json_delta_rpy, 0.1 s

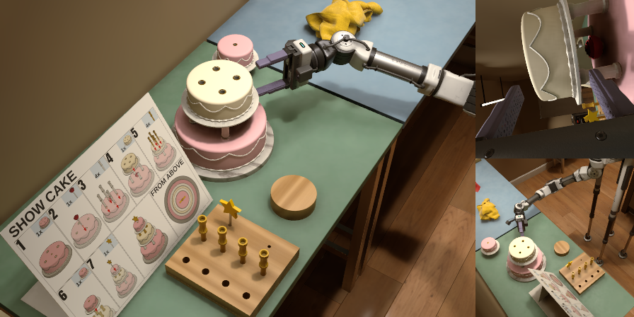R 830 294 173, 10 100 -1, 4 -2 -100, 78. Base. Camera -121 974 1199, 56 -36 -75, -55 -84 -1

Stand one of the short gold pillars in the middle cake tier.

{"arm": {"position": {"x": -23.8, "y": 3.4, "z": 1.0}, "rotation": {"roll": -1.9, "pitch": -4.0, "yaw": 2.3}}}
